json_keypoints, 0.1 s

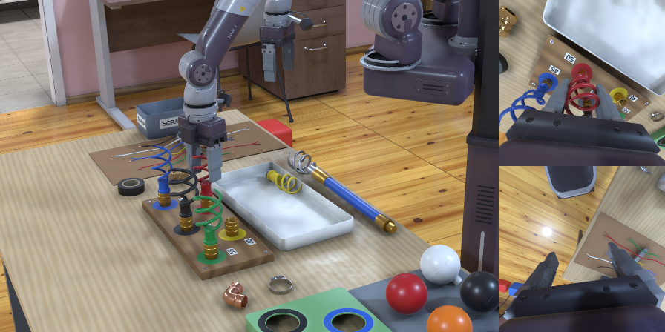R 413 26 178, 0 0 -100, 0 100 0, 94. L 348 512 105, 0 0 -100, -97 25 0, 49. Camera -513 1854 803, 45 -80 -40, -88 -47 -4
{"right": {"points": [413.4, 26.5, 297.9, 413.1, -30.7, 178.0, 413.1, 83.3, 177.8]}, "left": {"points": [347.9, 512.4, 225.1, 314.9, 520.6, 105.0, 381.4, 503.4, 105.1]}}

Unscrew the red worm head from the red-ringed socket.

{"right": {"points": [413.0, 27.0, 298.0, 412.9, -30.2, 178.0, 412.8, 83.8, 177.9]}, "left": {"points": [347.0, 513.8, 224.3, 322.3, 505.6, 104.5, 370.3, 520.0, 104.1]}}
